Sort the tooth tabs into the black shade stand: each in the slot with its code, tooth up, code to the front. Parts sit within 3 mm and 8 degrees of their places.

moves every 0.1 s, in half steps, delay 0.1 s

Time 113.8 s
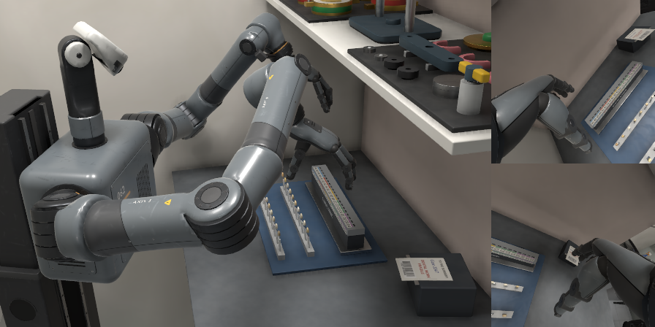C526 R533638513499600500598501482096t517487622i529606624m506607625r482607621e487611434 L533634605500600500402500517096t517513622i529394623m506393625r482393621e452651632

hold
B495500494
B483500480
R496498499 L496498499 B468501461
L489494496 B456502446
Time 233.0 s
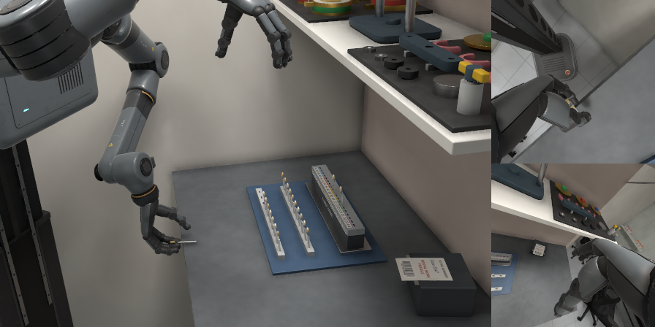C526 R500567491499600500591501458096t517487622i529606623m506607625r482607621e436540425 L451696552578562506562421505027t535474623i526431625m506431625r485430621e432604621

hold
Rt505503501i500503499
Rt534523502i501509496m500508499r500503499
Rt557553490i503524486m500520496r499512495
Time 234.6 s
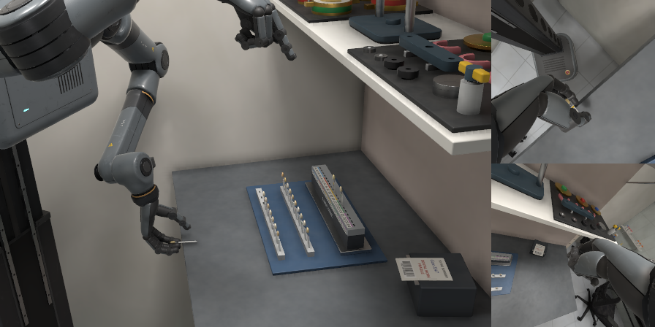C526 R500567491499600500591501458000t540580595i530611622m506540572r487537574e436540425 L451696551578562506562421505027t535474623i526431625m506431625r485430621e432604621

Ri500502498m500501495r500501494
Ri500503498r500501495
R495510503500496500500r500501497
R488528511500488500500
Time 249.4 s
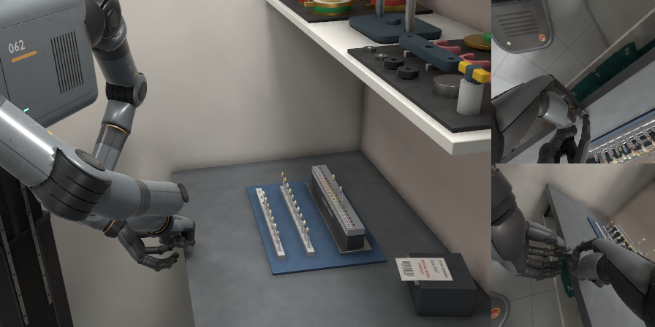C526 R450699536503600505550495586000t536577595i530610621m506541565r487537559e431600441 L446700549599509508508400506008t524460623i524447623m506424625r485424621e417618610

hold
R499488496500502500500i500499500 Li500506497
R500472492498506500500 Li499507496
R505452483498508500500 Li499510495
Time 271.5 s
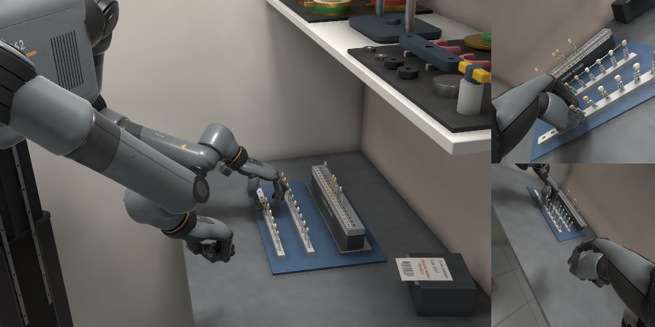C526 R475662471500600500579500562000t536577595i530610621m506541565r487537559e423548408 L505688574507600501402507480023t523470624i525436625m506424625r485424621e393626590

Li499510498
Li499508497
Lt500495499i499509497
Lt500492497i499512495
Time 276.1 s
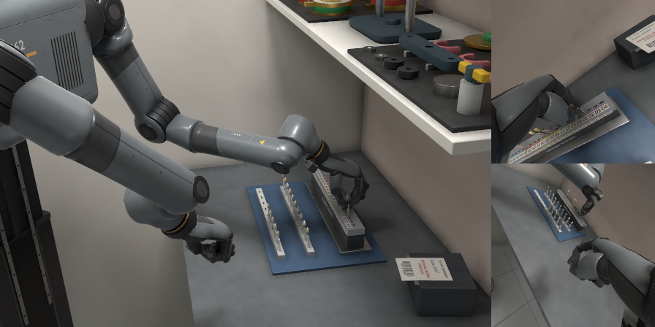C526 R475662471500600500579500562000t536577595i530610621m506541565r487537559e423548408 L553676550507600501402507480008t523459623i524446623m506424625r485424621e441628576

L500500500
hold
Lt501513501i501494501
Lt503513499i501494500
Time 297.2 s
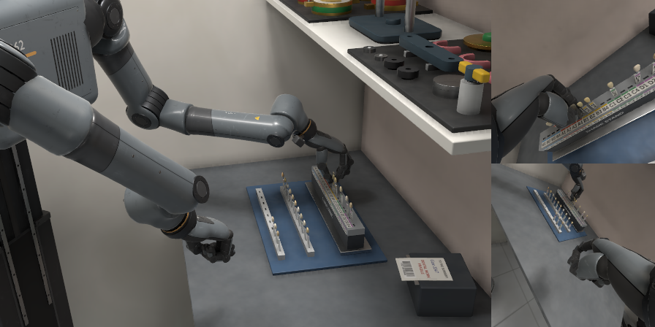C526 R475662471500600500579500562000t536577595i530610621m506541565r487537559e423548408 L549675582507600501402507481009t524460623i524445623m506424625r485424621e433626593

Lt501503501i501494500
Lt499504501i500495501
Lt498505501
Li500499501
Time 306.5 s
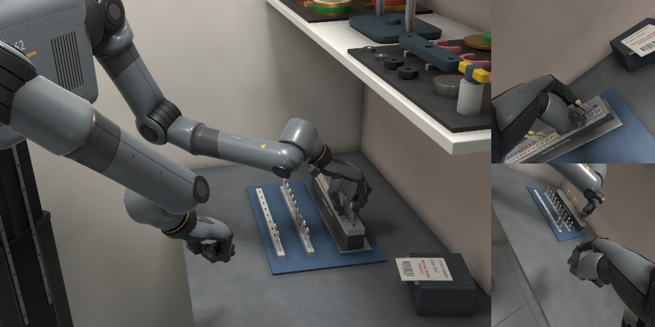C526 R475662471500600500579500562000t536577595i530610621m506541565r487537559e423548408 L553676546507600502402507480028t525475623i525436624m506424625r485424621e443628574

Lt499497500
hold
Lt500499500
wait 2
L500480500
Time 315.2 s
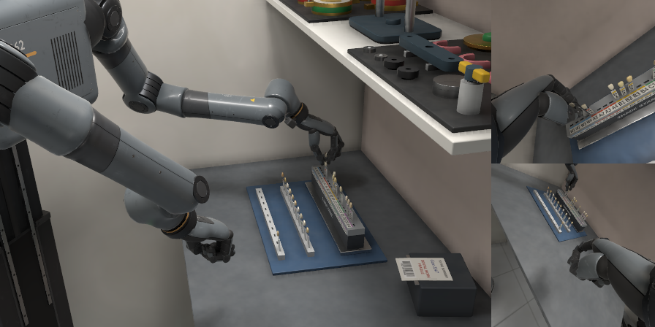C526 R475662471500600500579500562000t536577595i530610621m506541565r487537559e423548408 L546671602507600501402507481007t524458623i524444624m506424625r485424621e429620605

hold
hold
hold
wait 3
L498500500
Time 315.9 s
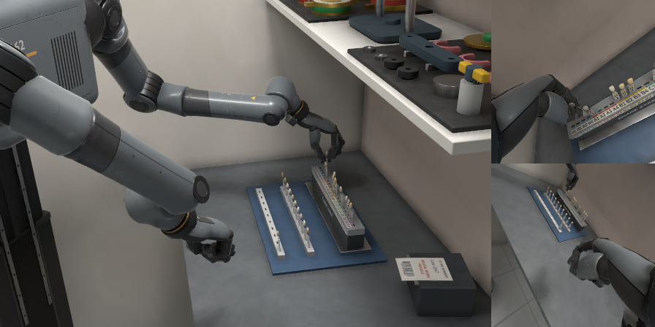C526 R475662471500600500579500562000t536577595i530610621m506541565r487537559e423548408 L546670602507600501402507481007t524458623i524444624m506424625r485424621e430620605

L496504501
L496508499
L498510498
L500512500
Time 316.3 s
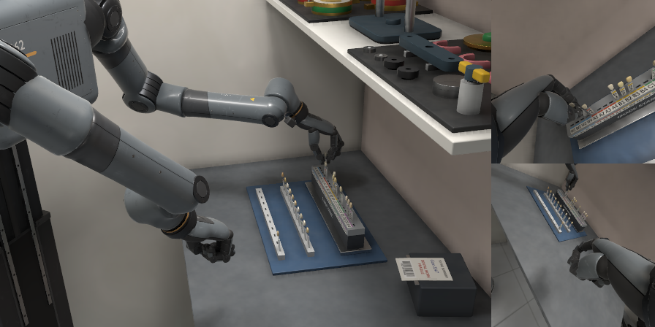C526 R475662471500600500579500562000t536577595i530610621m506541565r487537559e423548408 L545671602507600501402507481007t524458623i524444624m506424625r485424621e429620605

L500512500
L500512500
L500510500
L500510500
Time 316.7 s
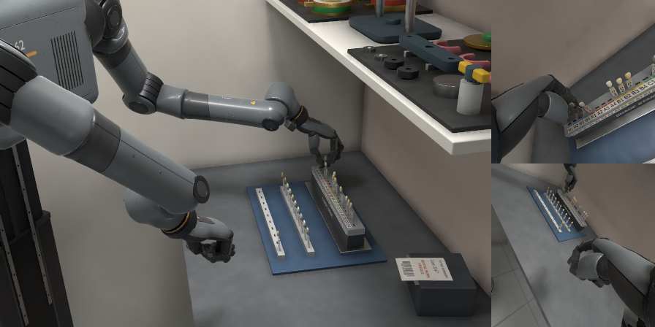C526 R475662471500600500579500562000t536577595i530610621m506541565r487537559e423548408 L545673602507600501402507481007t524458623i524444624m506424625r485424621e429621604

L500510500
L500512500
hold
hold
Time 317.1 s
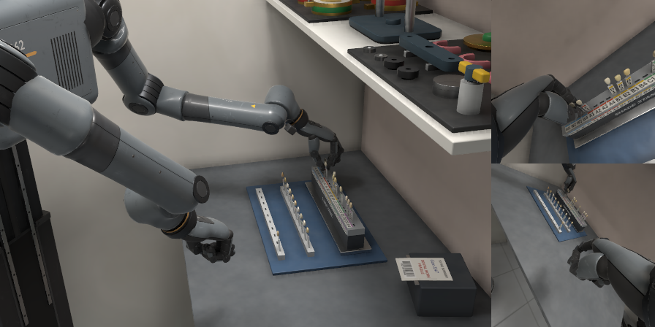C526 R475662471500600500579500562000t536577595i530610621m506541565r487537559e423548408 L545676602507600501402507481007t524458623i524444624m506424625r485424621e429621604

hold
Lt498509502i501494500
Lt499519502
Lt500519502i501494500
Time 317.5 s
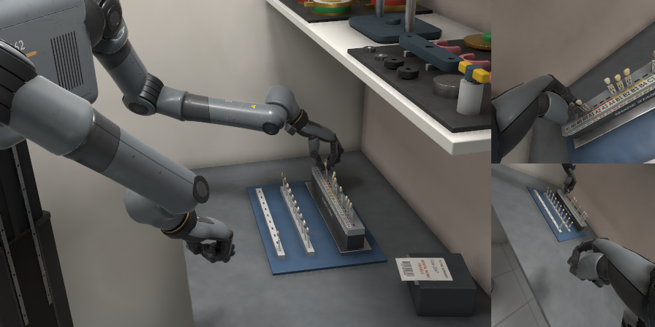C526 R475662471500600500579500562000t536577595i530610621m506541565r487537559e423548408 L545676602507600501402507481012t524461624i524442624m506424625r485424621e429621604

Lt499516501i501493500
Lt500502500i500496501
Lt500495499i500498501
Lt500493499
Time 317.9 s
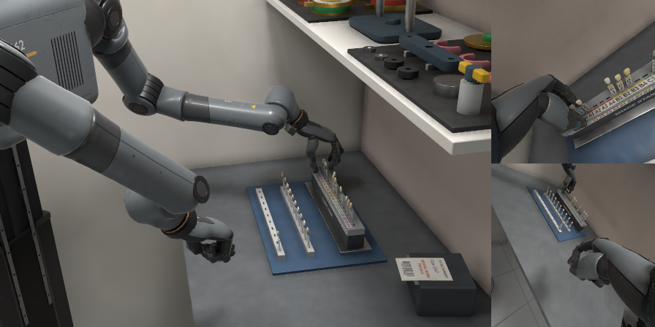C526 R475662471500600500579500562000t536577595i530610621m506541565r487537559e423548408 L545676602507600501402507481031t523477625i525435624m506424625r485424621e429621604

Lt500495499i500501500
hold
hold
L500480500
L498460498t500499500
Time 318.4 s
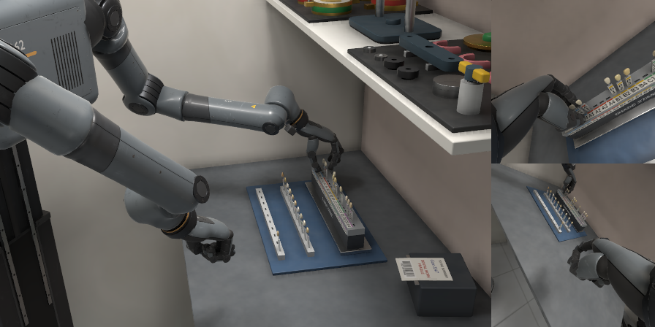C526 R475662471500600500579500562000t536577595i530610621m506541565r487537559e423548408 L545676602507600501402507481025t523471624i525436625m506424625r485424621e429621604

L491442485502500500500
L481438465
L469460439
L457492417
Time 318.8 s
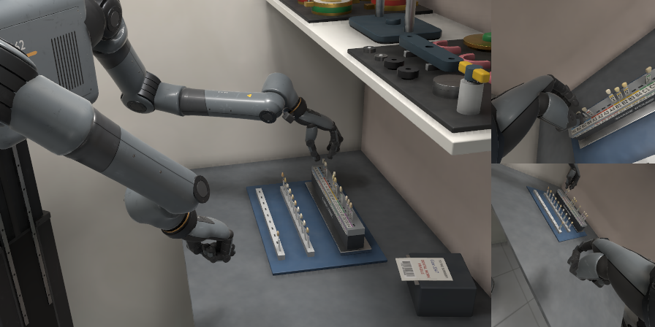C526 R475662471500600500579500562000t536577595i530610621m506541565r487537559e423548408 L544665599507600502402508481024t523470624i525436625m506424625r485424621e427620605

L455510407
L455518407
L455522409e471520469
L455524409e473518467
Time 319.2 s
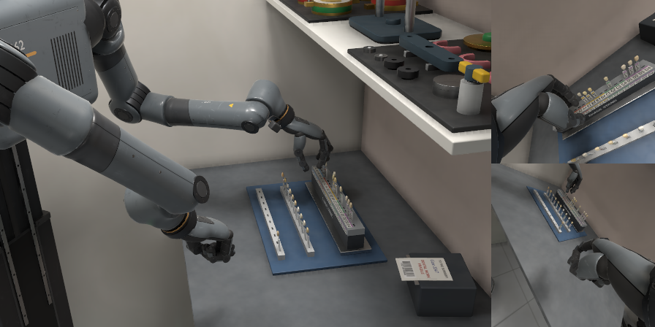C526 R475662471500600500579500562000t536577595i530610621m506541565r487537559e423548408 L534665580507600502402507481024t523470624i525436625m506424625r485424621e420625599

L453524409e472518463
L453524409e474516460
L455524409e476514460
L455524409e477514458
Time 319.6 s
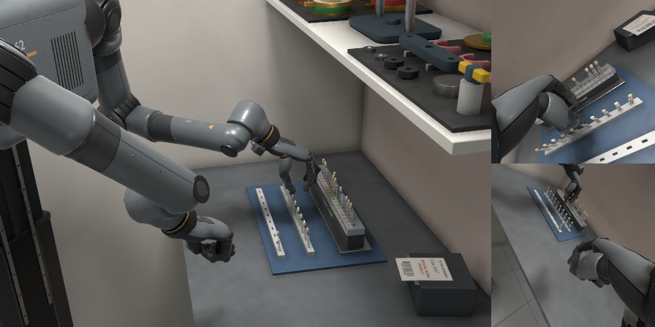C526 R475662471500600500579500562000t536577595i530610621m506541565r487537559e423548408 L524670560507600502402507481024t523470624i525436625m506424625r485424621e414629591

L456526411e480512459
L459524416e483510465
L469518435e497504484
L477512456e507500505
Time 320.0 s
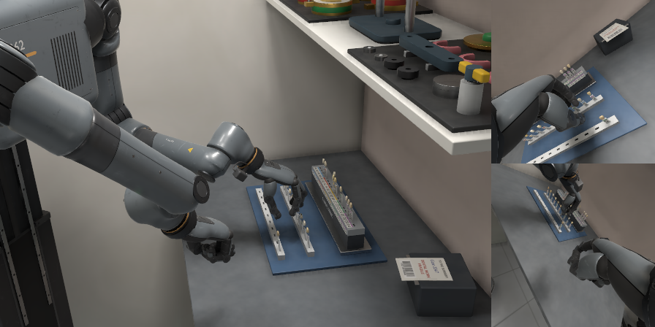C526 R475662471500600500579500562000t536577595i530610621m506541565r487537559e423548408 L514676541507600502402508481024t523470624i525436625m506424625r485424621e410632582

L490506480e508498509
L497502495498500500500e503500504
Le500500502
L498500500500500500500
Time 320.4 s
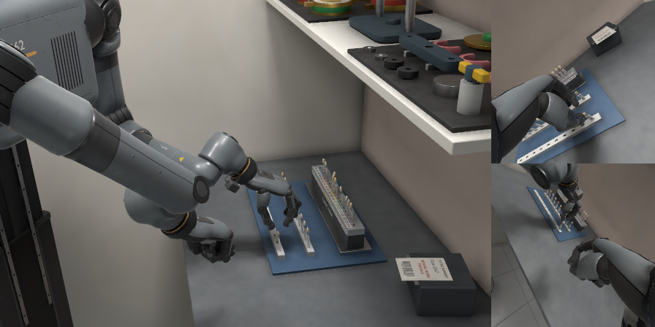C526 R475662471500600500579500562000t536577595i530610621m506541565r487537559e423548408 L511677535507600502402508481024t523470624i525436625m506424625r485424621e411632583

hold
L500502500
L500512500
L500524500
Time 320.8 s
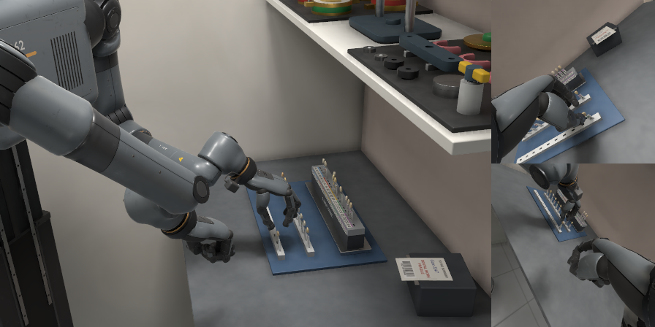C526 R475662471500600500579500562000t536577595i530610621m506541565r487537559e423548408 L511677534507600502402508481024t523470624i525436625m506424625r485424621e411632583

L500536500
L500542500
L500538500
L500528500
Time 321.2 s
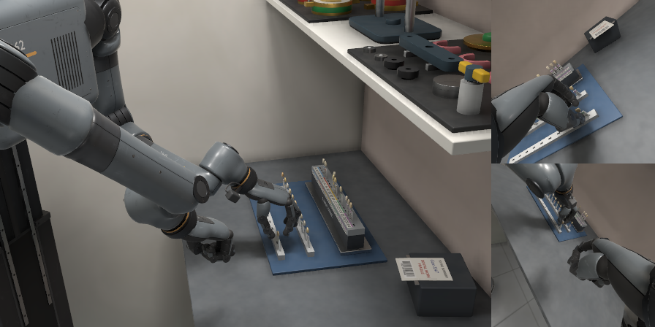C526 R475662471500600500579500562000t536577595i530610621m506541565r487537559e423548408 L511685534507600502402507481024t523470624i525436625m506424625r485424621e411632582

L500516500
hold
hold
hold
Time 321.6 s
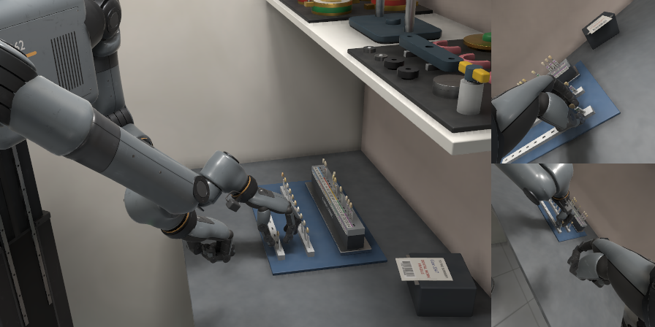C526 R475662471500600500579500562000t536577595i530610621m506541565r487537559e423548408 L511689534507600502402508481024t523470624i525436625m506424625r485424621e411632582

Lt501487498i499508499
hold
Li499509499
Lt500496499i499508498
Lt499495499i499511497
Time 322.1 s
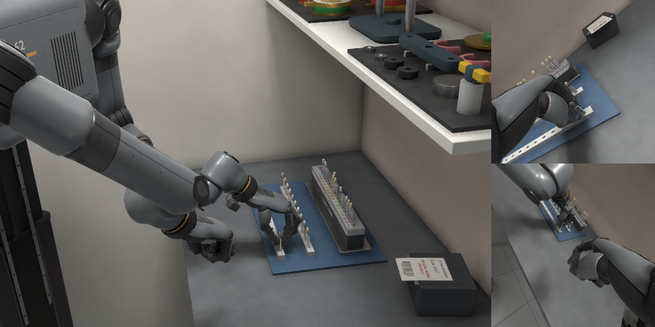C526 R475662471500600500579500562000t536577595i530610621m506541565r487537559e423548408 L511689534507600502402508481009t524459623i524443624m506424625r485424621e411632582

Lt499492498i499512495
Lt500488496i499513494
Lt501485494i499513494
Lt502484494
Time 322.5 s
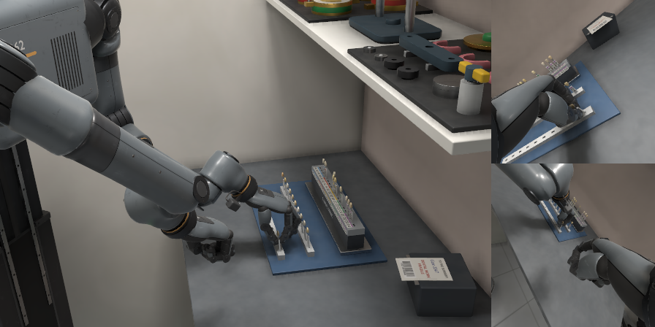C526 R475662471500600500579500562000t536577595i530610621m506541565r487537559e423548408 L511688534507600502402508481008t523460623i524446624m506424625r485424621e411632582

hold
hold
L500484500
L500462500
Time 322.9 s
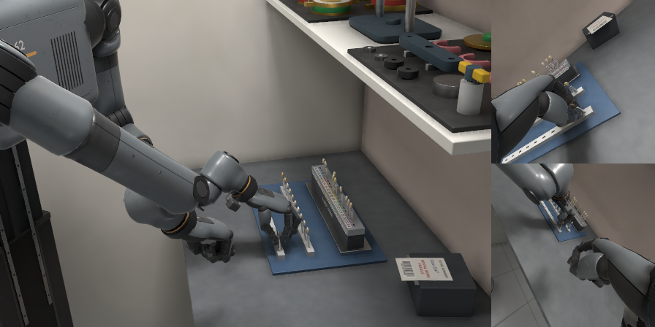C526 R475662471500600500579500562000t536577595i530610621m506541565r487537559e423548408 L511689534507600502402508481008t523459623i524446624m506424625r485424621e411632582

L500436500e500498508
L503416504e505498507
L516410511e515498505
L535424522500498500500e531500504
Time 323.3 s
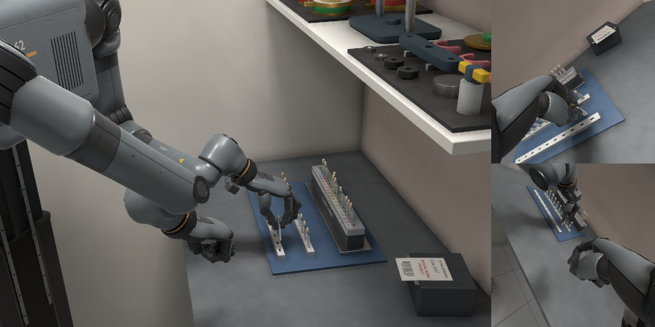C526 R475662471500600500579500562000t536577595i530610621m506541565r487537559e423548408 L511676535508600502402508481008t523459623i524446624m506424625r485424621e411631583

L558452537
L577480548
L584494553
L586498552
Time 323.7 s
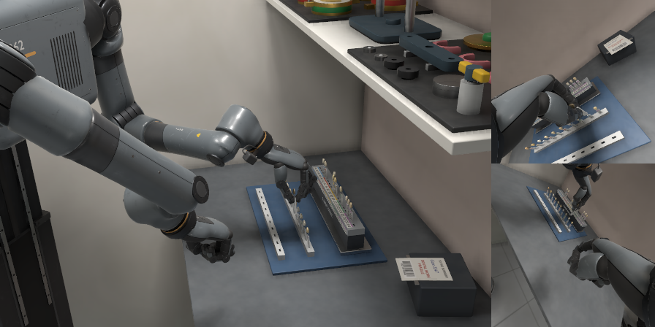C526 R475662471500600500579500562000t536577595i530610621m506541565r487537559e423548408 L523665542507600502402507480008t523459623i524446624m506424625r485424621e420631584

L585500546
L581500539
L571500527
L558502515
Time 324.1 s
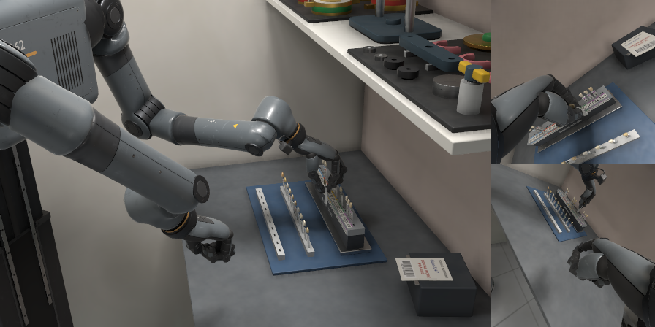C526 R475662471500600500579500562000t536577595i530610621m506541565r487537559e423548408 L542665552507600501402507480008t523459623i524446624m506424625r485424621e433629585

L544512507
L531522504
L515524503
L502520502
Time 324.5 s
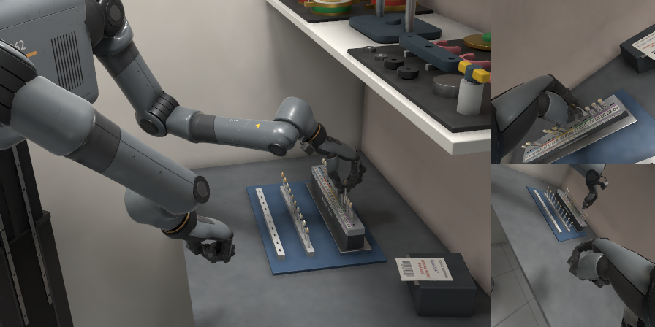C526 R475662471500600500579500561000t536577595i530610621m506541565r487537559e423548408 L552667554507600501402507480008t523459623i524446624m506424625r485424621e441627583

hold
hold
L500500500
hold
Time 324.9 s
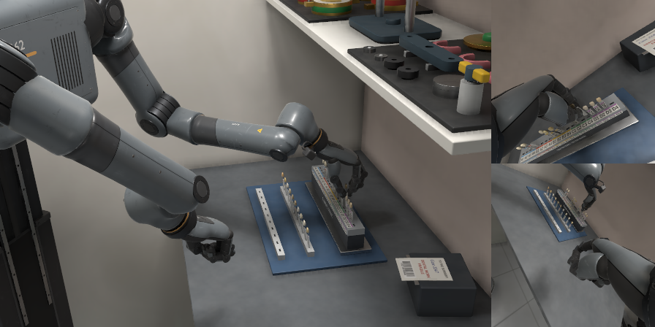C526 R475662471500600500579500562000t536577595i530610621m506541565r487537559e423548408 L552670554507600502402508480008t523459623i524446624m506424625r485424621e441627582

hold
L498504500e500498508
L496508501
L496512503
L498512500
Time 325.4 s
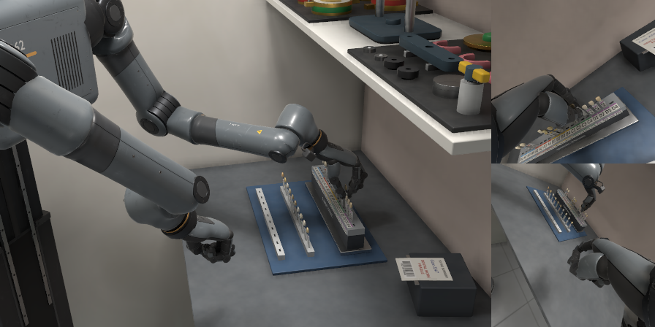C526 R475662471500600500579500562000t536577595i530610621m506541565r487537559e423548408 L552671555508600502402508480008t523459623i524446624m506424625r485424621e441627583

L500512500
L500512500
L500510500
L498510500
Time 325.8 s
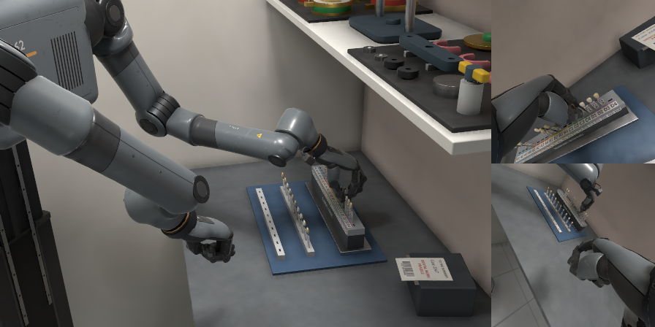C526 R475662471500600500579500562000t536577595i530610621m506541565r487537559e423548408 L552674555507600501402508480008t523459623i524446624m506424625r485424621e441627583

L500510500
L500512500
L500508500
L500504500
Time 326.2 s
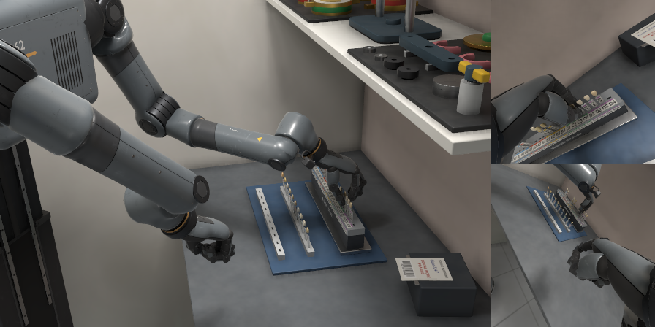C526 R475662471500600500579500562000t536577595i530610621m506541565r487537559e423548408 L552676555507600502402508480008t523459623i524446624m506424625r485424621e441627582

hold
hold
Lt500516502i501494501
Lt502517501i501494500
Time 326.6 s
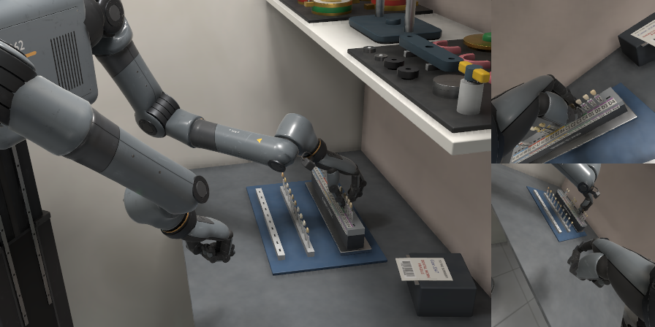C526 R475662471500600500579500562000t536577595i530610621m506541565r487537559e423548408 L552676555508600502402508480008t523459623i524446624m506424625r485424621e441627582

Lt503517501i501494501
Lt500510500i501494500
Lt498500500i500495500
Lt498495500
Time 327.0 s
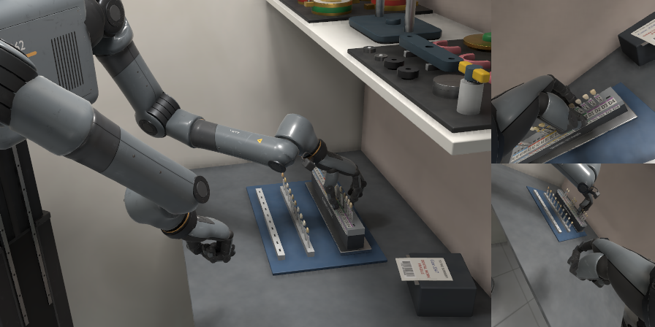C526 R475662471500600500579500562000t536577595i530610621m506541565r487537559e423548408 L552677555507600502402508480030t525477624i525438624m506424625r485424621e441627582

Lt499494500
Li500500501
Lt500498500
hold
hold
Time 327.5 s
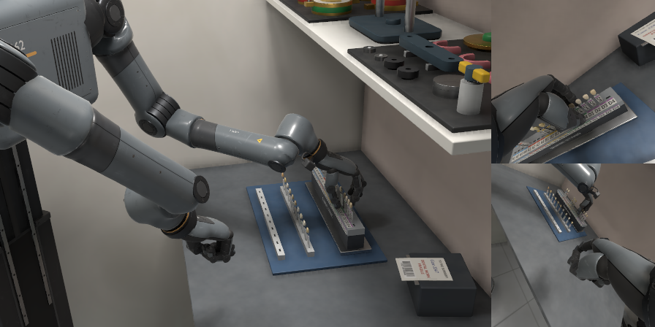C526 R475662471500600500579500562000t536577595i530610621m506541565r487537559e423548408 L552677555507600502402508480024t523471624i525436625m506424625r485424621e441627582

hold
L498480500
L496460503
L491442514
L480436531
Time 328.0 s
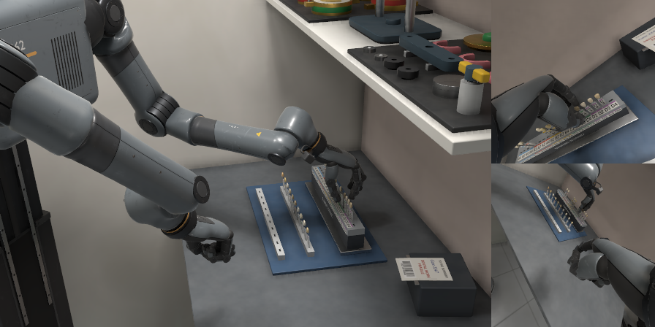C526 R475662471500600500579500562000t536577595i530610621m506541565r487537559e423548408 L552671555508600502402508480024t523471624i525436625m506424625r485424621e441627583

L462458556
L448490578
L444506587
L446510586
